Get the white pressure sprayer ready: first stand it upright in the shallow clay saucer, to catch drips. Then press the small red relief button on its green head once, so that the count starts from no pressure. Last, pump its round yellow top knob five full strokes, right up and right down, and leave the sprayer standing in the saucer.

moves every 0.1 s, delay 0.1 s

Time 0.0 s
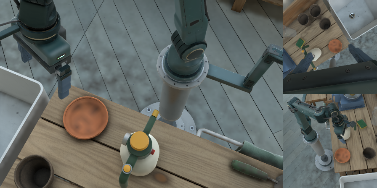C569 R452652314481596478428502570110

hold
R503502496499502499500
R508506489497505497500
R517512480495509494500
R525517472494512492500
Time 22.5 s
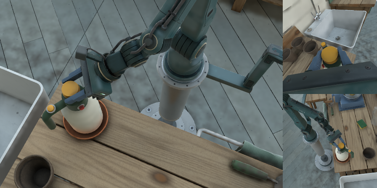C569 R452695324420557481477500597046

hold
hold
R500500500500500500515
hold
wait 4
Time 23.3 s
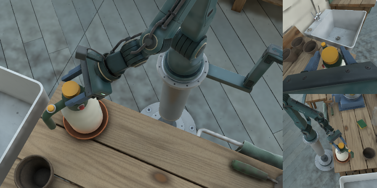C569 R452695324420557481477500597061

R501499500500500500540
R506494501500500500540
R513487503500500500528
R522477505
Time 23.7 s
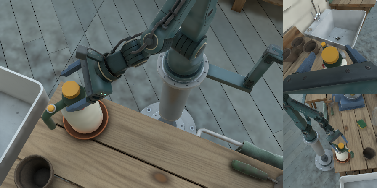C569 R453694324420557481477500597102

R528469507
R531464507
R530466507
R524474505
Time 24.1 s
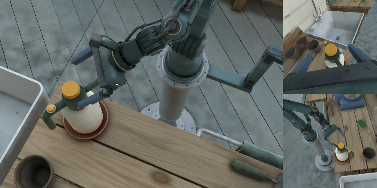C569 R463683326420557481477500597110

R516483504
R507491502
hold
hold
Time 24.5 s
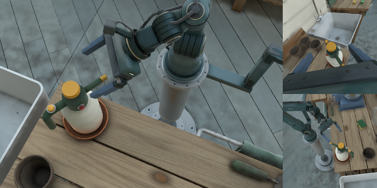C569 R470675328420557481477500597110

hold
hold
hold
hold
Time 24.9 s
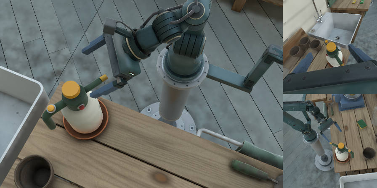C569 R470675328420557481477500597110

hold
hold
hold
hold
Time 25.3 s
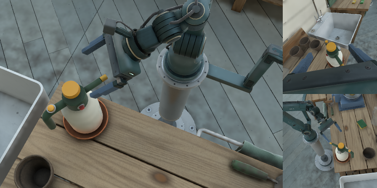C569 R470675328420557481477500597110

done
